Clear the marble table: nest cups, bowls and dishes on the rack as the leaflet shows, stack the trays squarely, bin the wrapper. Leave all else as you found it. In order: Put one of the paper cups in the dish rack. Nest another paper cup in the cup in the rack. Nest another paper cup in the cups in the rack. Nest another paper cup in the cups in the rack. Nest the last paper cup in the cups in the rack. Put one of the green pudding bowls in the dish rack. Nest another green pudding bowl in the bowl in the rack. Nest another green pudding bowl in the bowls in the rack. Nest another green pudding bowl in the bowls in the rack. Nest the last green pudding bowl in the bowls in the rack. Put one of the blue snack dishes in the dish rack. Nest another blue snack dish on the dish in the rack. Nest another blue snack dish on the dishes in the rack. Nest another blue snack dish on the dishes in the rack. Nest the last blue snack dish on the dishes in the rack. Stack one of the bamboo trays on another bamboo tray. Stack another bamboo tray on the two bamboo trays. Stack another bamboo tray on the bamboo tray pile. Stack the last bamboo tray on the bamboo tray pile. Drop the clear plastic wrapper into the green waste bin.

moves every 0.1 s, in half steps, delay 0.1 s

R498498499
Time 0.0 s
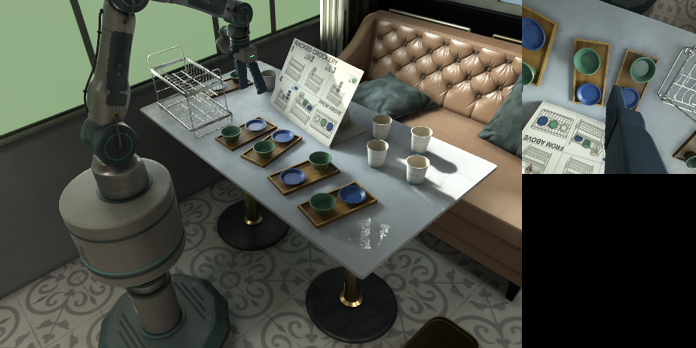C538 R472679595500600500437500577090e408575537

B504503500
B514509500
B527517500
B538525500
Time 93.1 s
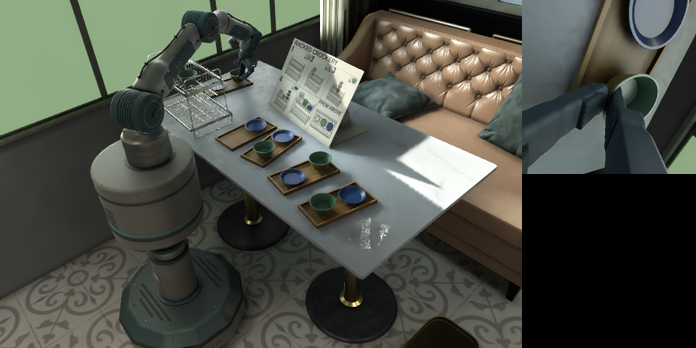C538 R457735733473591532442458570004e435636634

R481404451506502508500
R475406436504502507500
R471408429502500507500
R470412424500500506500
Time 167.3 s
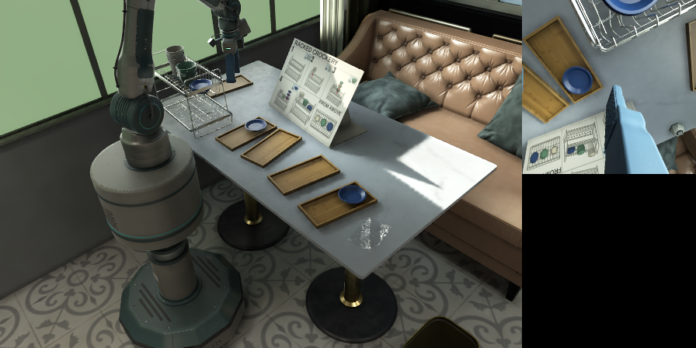C538 R462690646501600509514491599090e413574577

R562552466501538496500
R560554466503538497500
R560556466504538495500
R555560468504538495500
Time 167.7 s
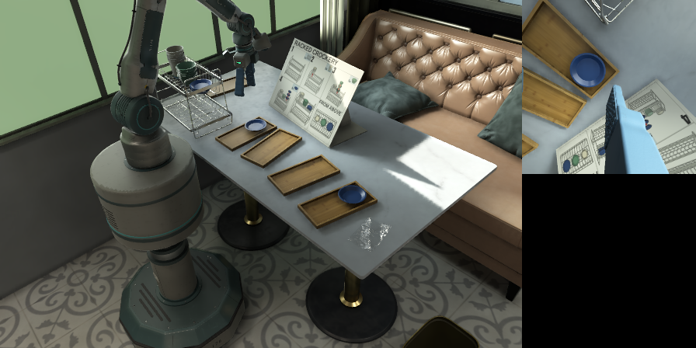C538 R476701640505599509541489591090e421577580

R550566471506538495500
R543570475506538495500
R533570479505538497500
R520560487505530497500
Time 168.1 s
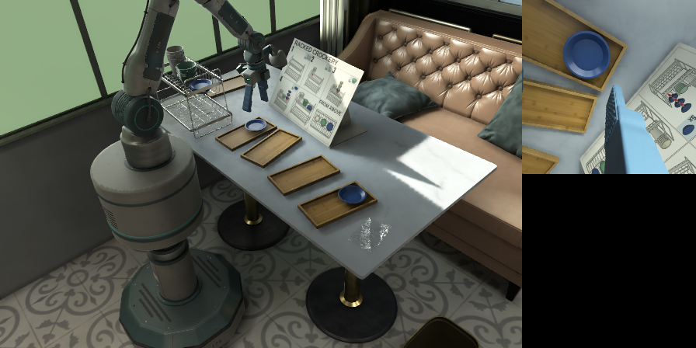C538 R487716634511599510565485575090e431583584

R509546492505522497500
R501522496
hold
hold
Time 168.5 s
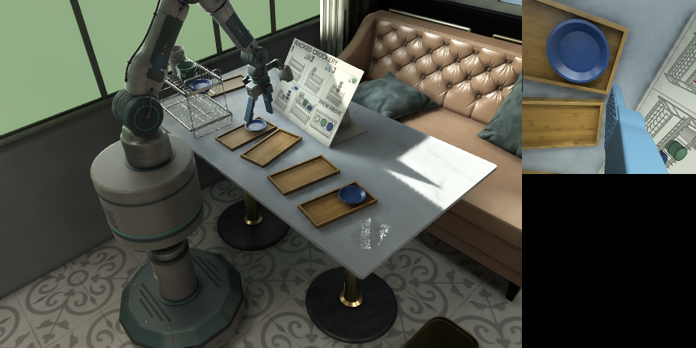C538 R490726632513598511576482562090e437587587

hold
R498498499
R498498501
hold
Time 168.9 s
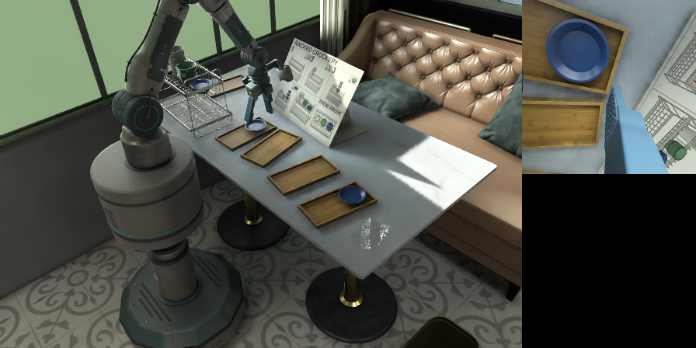C538 R490726632514598511576482563090e437587587

hold
hold
R498518499
R498536499
R498546499
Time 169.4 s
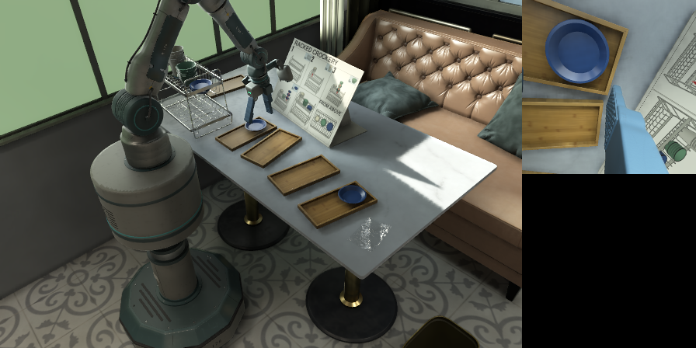C538 R490727632514598511576482563090e438588588

R498544499
R498536499
R498526501
R492514506
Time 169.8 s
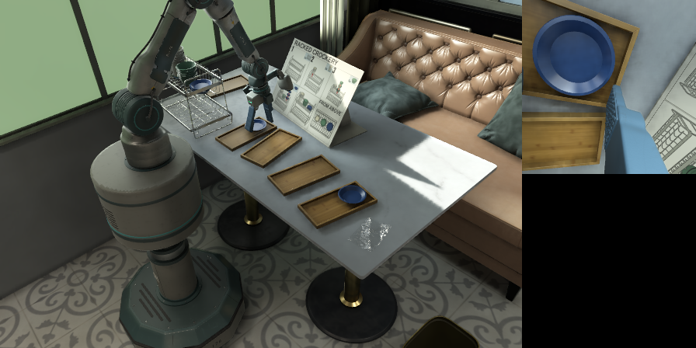C538 R490737632513598511576482563090e443593592

R486504513
R483500514
R486500513
R491500508
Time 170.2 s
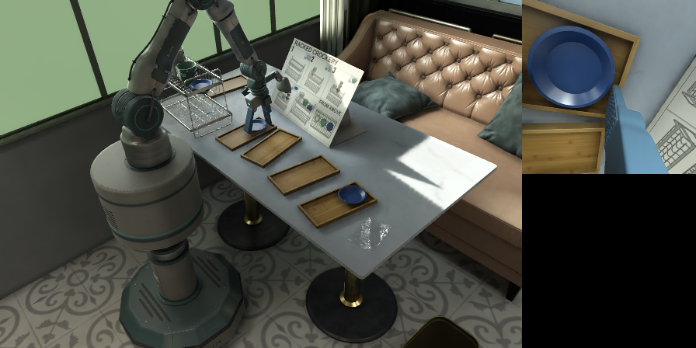C538 R488739635514598511576482563090e443594594

hold
hold
R499498498500502500491
hold
